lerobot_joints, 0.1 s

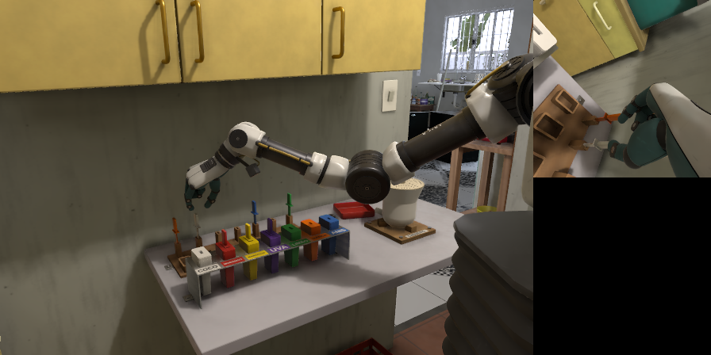R joints 47 22 64 26 -67 -46, 667 -434 161, 24 -33 -91, 88 48 6, 15, tips 15 26 124, 15 69 125, 6 43 74, -10 41 65, -21 40 59. Torso joints 386. Base. Camera 465 527 517, 2 -96 -28, -100 -1 -3
{"j1.pos": 46.9, "j2.pos": 22.4, "j3.pos": 64.3, "j4.pos": 25.9, "j5.pos": -66.5, "j6.pos": -46.3, "grip.pos": 16, "thumb_x.pos": 15.0, "thumb_y.pos": 25.9, "thumb_z.pos": 124.1, "index_x.pos": 15.4, "index_y.pos": 68.8, "index_z.pos": 125.2, "middle_x.pos": 5.9, "middle_y.pos": 43.0, "middle_z.pos": 74.1, "ring_x.pos": -10.3, "ring_y.pos": 40.8, "ring_z.pos": 65.0, "little_x.pos": -21.4, "little_y.pos": 39.7, "little_z.pos": 58.8, "t1.pos": 385.6, "forward.pos": 0.0, "left.pos": 0.0, "turn_left.pos": 0.0}

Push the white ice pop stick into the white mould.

{"j1.pos": 53.4, "j2.pos": 23.1, "j3.pos": 50.0, "j4.pos": 27.4, "j5.pos": -59.5, "j6.pos": -53.5, "grip.pos": 16, "thumb_x.pos": 15.1, "thumb_y.pos": 25.4, "thumb_z.pos": 124.5, "index_x.pos": 14.8, "index_y.pos": 69.0, "index_z.pos": 125.5, "middle_x.pos": 6.2, "middle_y.pos": 43.2, "middle_z.pos": 73.9, "ring_x.pos": -10.3, "ring_y.pos": 39.8, "ring_z.pos": 65.9, "little_x.pos": -21.4, "little_y.pos": 38.7, "little_z.pos": 59.8, "t1.pos": 385.6, "forward.pos": 0.0, "left.pos": 0.0, "turn_left.pos": 0.0}
